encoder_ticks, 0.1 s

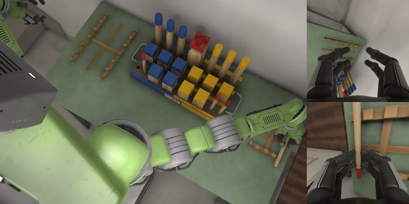R joints 41 45 15 18 6 -78 -103, 514 -663 25, -1 -34 -94, 1 94 -34, 8, tips 18 -11 146, 18 13 146, -18 13 146, -18 -11 146. L joints 53 -20 64 93 148 155 -75, 413 431 267, 56 -9 -83, 77 42 48, 38, tips 18 27 147, 18 -27 147, -18 -27 147, -18 27 146. Torso joints 723. Base. Camera 52 -308 1199, 26 17 -95, 50 -87 -2
2517,2565,2219,2252,2111,1161,871,8,18,-11,146,18,13,146,-18,13,146,-18,-11,146,2655,1822,2779,3104,3731,3809,1190,38,18,27,147,18,-27,147,-18,-27,147,-18,27,146,723,0,0,2048

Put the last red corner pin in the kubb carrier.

2514,2512,2311,2270,2141,1093,882,0,18,12,134,18,-19,128,-18,-20,127,-18,20,127,2656,1822,2779,3103,3731,3809,1189,38,18,27,147,18,-27,147,-18,-27,147,-18,26,146,723,0,0,2048
